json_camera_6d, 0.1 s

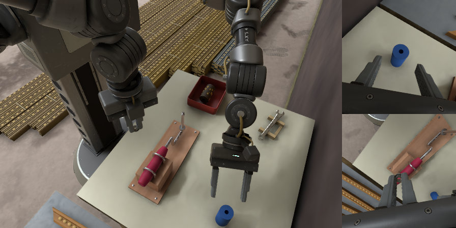R -87 27 569, 0 62 79, 89 -36 28, 11. L 145 201 596, -11 99 13, -99 -12 9, 64. Base. Camera 682, 0 -62 -79
{"right": {"position": [-0.087, 0.027, 0.569], "rotation": [-0.454, -0.700, 0.551, 0.891, -0.359, 0.278], "gripper": 0.011}, "left": {"position": [0.145, 0.201, 0.596], "rotation": [-0.109, 0.114, -0.987, -0.988, -0.120, 0.095], "gripper": 0.064}, "base": [0.000, 0.000, 0.000]}

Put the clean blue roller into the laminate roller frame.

{"right": {"position": [-0.087, 0.027, 0.569], "rotation": [-0.454, -0.700, 0.551, 0.891, -0.359, 0.278], "gripper": 0.000}, "left": {"position": [0.142, 0.226, 0.600], "rotation": [-0.109, 0.115, -0.987, -0.988, -0.120, 0.095], "gripper": 0.064}, "base": [0.000, 0.000, 0.000]}
